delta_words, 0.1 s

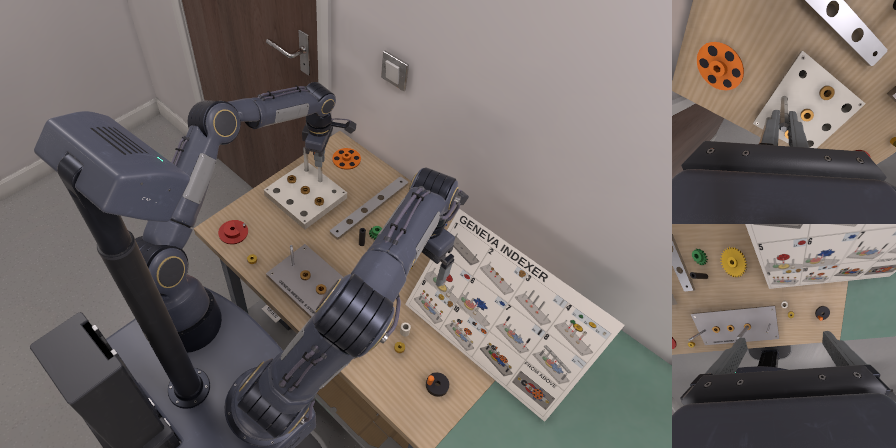R 175 981 664, 0 100 0, 69 0 -72, 110. L -42 1181 1150, -1 100 0, -27 0 -96, 12. Base. Camera 1292, 0 79 61, 100 0 0

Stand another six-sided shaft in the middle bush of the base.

R right 0 L up 42 near 5 tipaway 0 close 12 B500500500
